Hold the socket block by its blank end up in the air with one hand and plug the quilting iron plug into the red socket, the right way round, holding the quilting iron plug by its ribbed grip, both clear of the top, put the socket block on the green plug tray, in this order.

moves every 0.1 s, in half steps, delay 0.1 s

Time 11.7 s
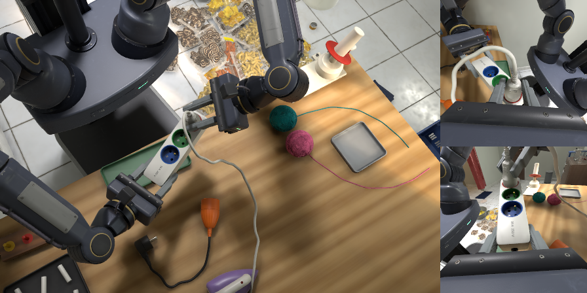C568 R484699313552533579584501445054e403631303 L496679335420559491480487597032e529627416

R512438495538498481500 L519492507478496519500
R514438494540496482500 L519488507475494522500
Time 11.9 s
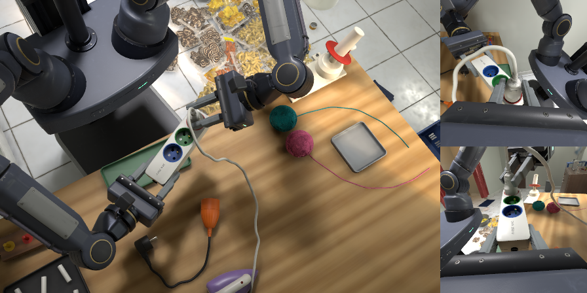C568 R486691312552517584584504447054e403633301 L499677335415550483478495598032e531628418

R518434495542496482490 L521488506475492524500
R518434496542498482490 L519488505475494524500
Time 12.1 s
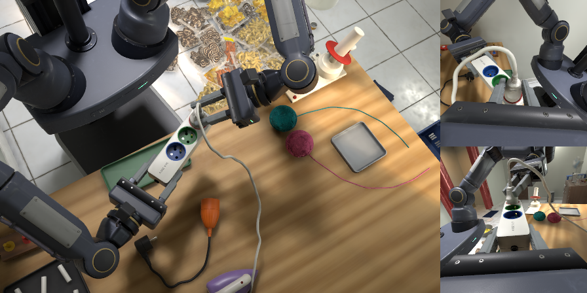C568 R488685311552503586585507448054e404637299 L501676336411540477476502597032e533630422

R518436496542498484490 L517490505475494524500
R520434495542500484500 L516490502475492524500
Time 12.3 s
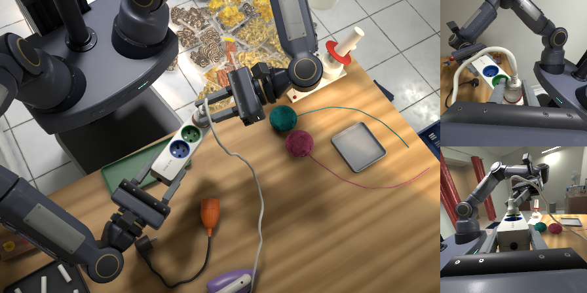C568 R490678311551489585586510450054e405640297 L503674336409529471473509596032e536633425

R519436497541502486500 L514490502475492524500
R521436498543502487500 L512492501475494524500
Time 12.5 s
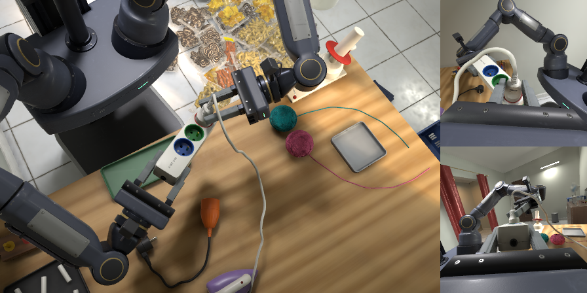C568 R492673310551480584586512451053e406642296 L505673336408520468470514594032e539637427

R523436498544504485500 L513492499473494524500
R525434499545506485500 L511494497473492524500
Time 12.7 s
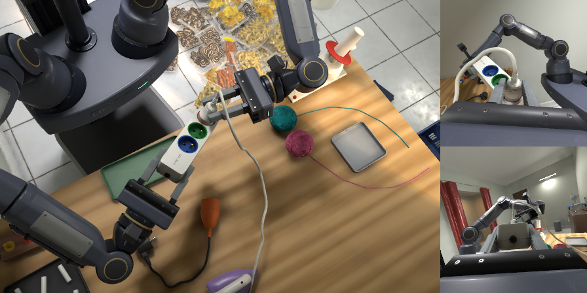C568 R494667309551467580586516451054e406644295 L506672336407508465467520592032e542641429

R525434499545506485500 L509492496473492524500
R525436501545508485500 L507492496475492524500
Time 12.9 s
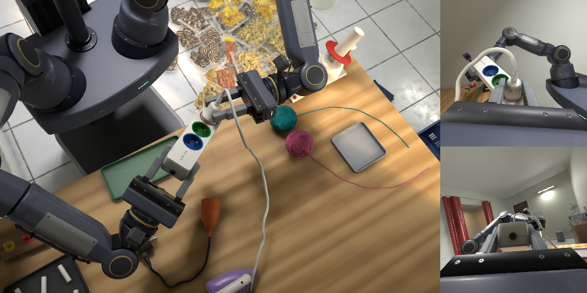C568 R497661309551455574586519452054e407645294 L508671336408496462462526589032e545646430

R527438501545510485500 L508494494475492524500
R527444501542508489500 L506492493475492524500
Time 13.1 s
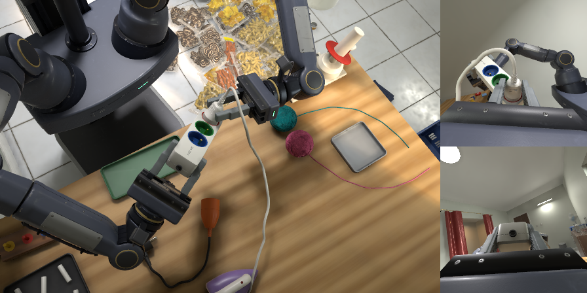C568 R500653308551440562585523452054e407647293 L509670336410481460456531584032e547652431

R529444500542510489490 L505492491475492524500
R529446502541512488490 L505490491475492524500
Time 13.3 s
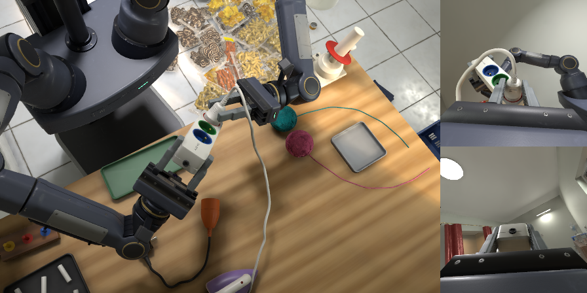C568 R503649308551433554584525452054e408648293 L510669335413472460452534581032e550658431

R529450502538512490460 L503490490475492524500
R528452504538514490460 L501490488475492524500
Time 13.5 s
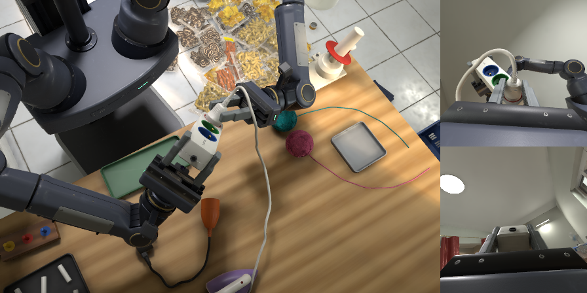C568 R506643307550423540583529452054e409649293 L511668334418457462446537575032e551664430

R526456503536514489460 L499490487475492522500
R522464504529512491500 L499490489481494518500
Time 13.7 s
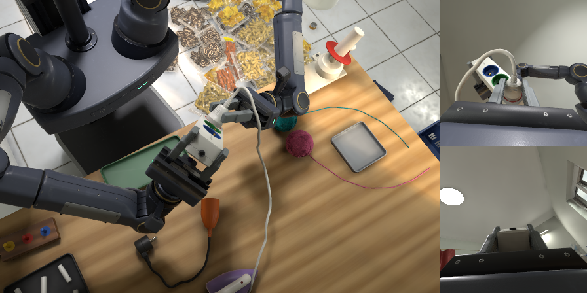C568 R508640307550420533581531451053e410649293 L512667333422449464442538572032e553671429

R517468507527510491500 L495494488486494513500
R511480507523508492500 L494498492
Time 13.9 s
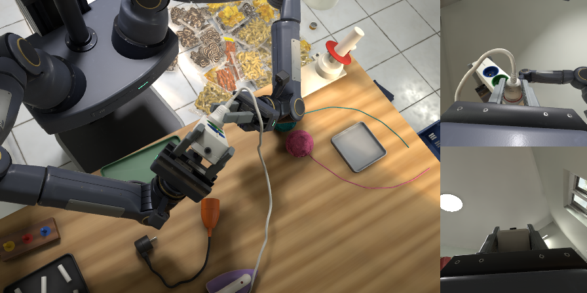C568 R510636307549416523580533451054e411650293 L512666332426442466438539568032e553675427

hold
hold
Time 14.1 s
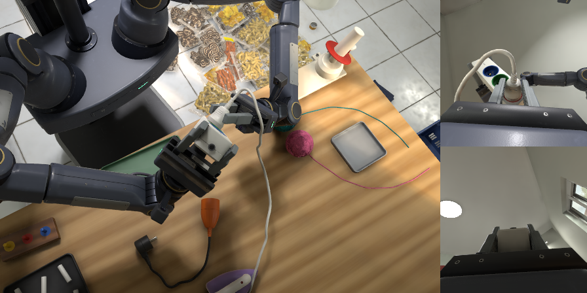C568 R510636306548415521580533450054e412651293 L512666332426442466438539568032e553676427

hold
hold
hold
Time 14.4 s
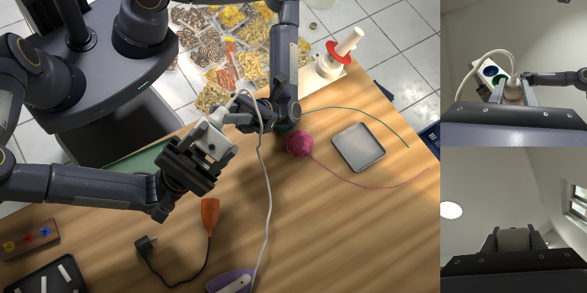C568 R510636306548415521580533450054e412651293 L512666332426442466438539568032e553676427

R502496509509500496500 L494502498
R502494509515502492500 L493504496
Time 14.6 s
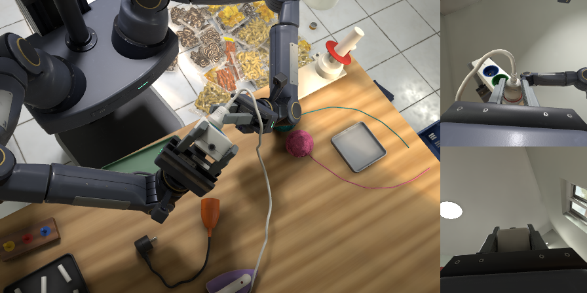C568 R511636307547414519581533451053e412651293 L511667332426442466438539568032e553676427

R501492511518504488500 L491506494
R501492511520506489500 L488506492503498497500
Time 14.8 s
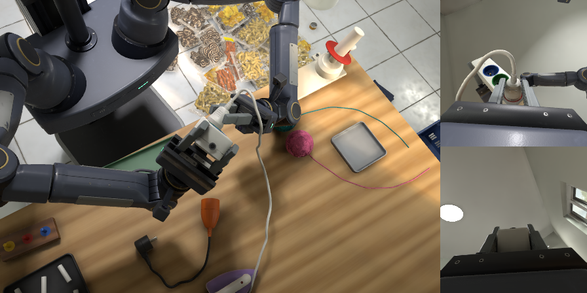C568 R511636306546413517581533451054e413652292 L512667332426442466438539568032e553676427

R503488513523506485500 L484508489
R504486516525506484500 L483508487
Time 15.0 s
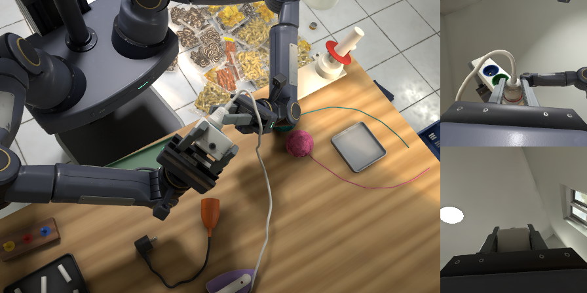C568 R510636306545412514581533451054e414653292 L511667332426442465437539567032e553676427

R506482516528508481500 L480508482504498495500
R507480519531508477500 L478508482
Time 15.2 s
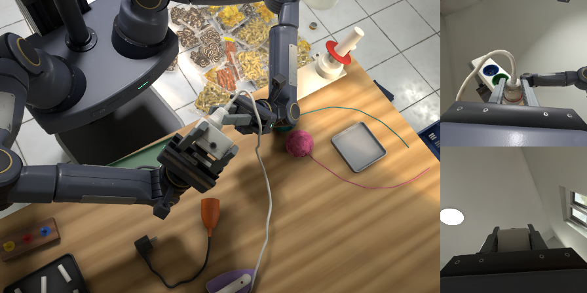C568 R510636306544411512580533451054e414654292 L511668332426442465437540567032e553677427

R507480521533508478500 L476508481
R507480521531508477500 L476510481
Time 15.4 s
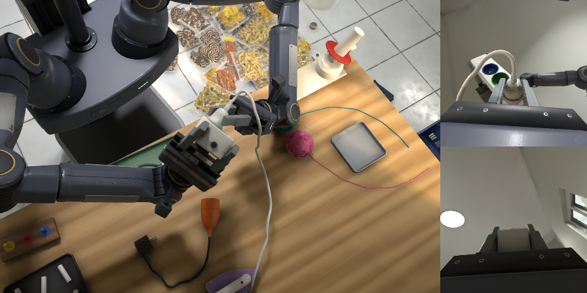C568 R511636306543410510581533451054e415655292 L511668332426442465437539567032e553677426

hold
hold
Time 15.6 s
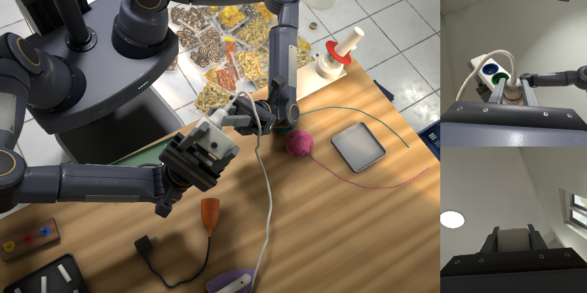C568 R511637306543410510581533451054e415655292 L511668332426442466437539567032e553677426

hold
R503478519524506482500 L481504485
R502484515518506486500 L484502489503498497500
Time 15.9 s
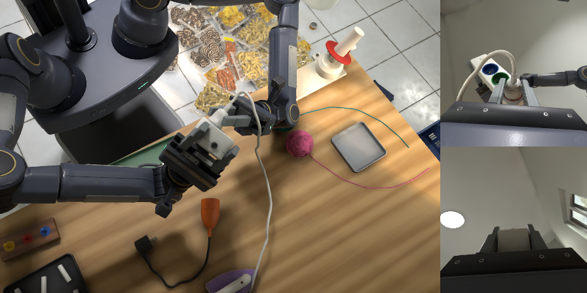C568 R511636306543410511581533451054e415655292 L511668332426442466438540567032e553677426

R501488511513504491500 L491500495
R502492507508502494509 L494498498500500500500
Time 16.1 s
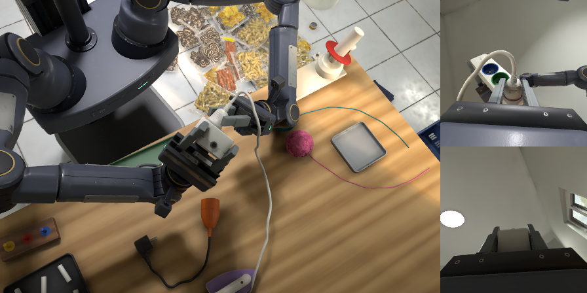C568 R511636306543411511581533451054e415655292 L511668332426442465438539567032e553677427

R501496504505502497500 L498498501
R499500502502502499500 L498500501
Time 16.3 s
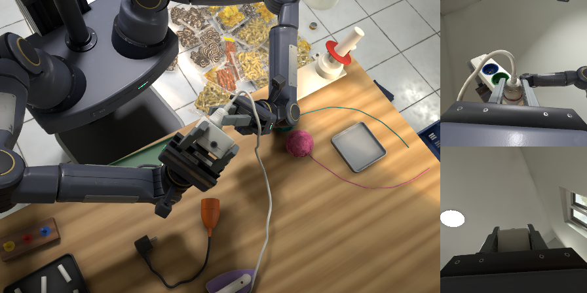C568 R510636306544411512581533451054e414655292 L511668332426442466438539567032e553677427

R495506505498498501500 L495502503503500497500
R490514506491496504500 L493504502506502493500
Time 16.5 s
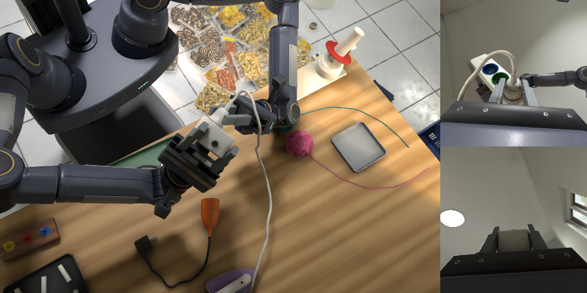C568 R510637306544411512581533451054e414655292 L511668332426443465438540568032e553677427

R482520505481494507500 L491506504509504490500
R476528506473490509500 L490508506512506487500
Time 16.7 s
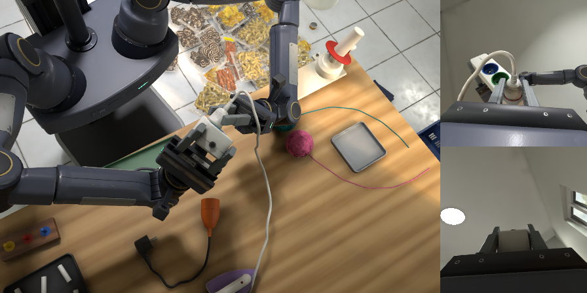C568 R509639306545413518581532451054e412654291 L511669333423447464440539570032e553675428

R472534505470490511500 L488510507512506485500
R471538507468488512500 L488512507513506483500
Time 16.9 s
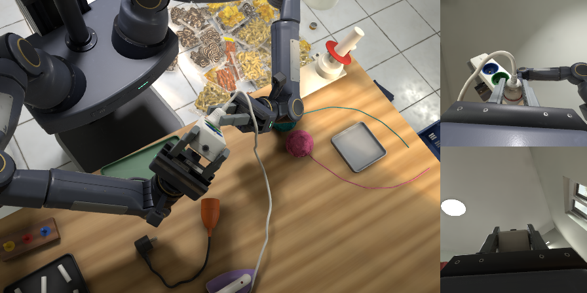C568 R505644307548418532582529450054e410653291 L509671333419455463445539574032e553671428

R469542506463490513500 L488512507513506483500
R469542506463490513500 L486510506513506483500
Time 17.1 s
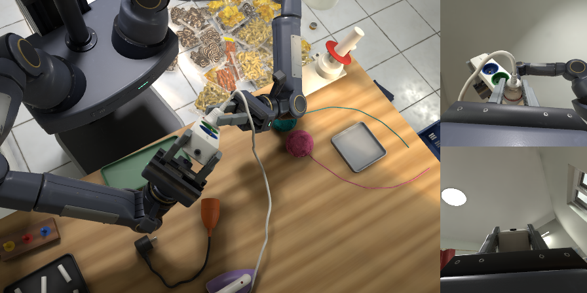C568 R502648307550426544583526450054e407651292 L508673334415463463450538578032e552667429

R469540506465492513500 L486508506513506483500
R471542507463494513500 L486510505513506483500
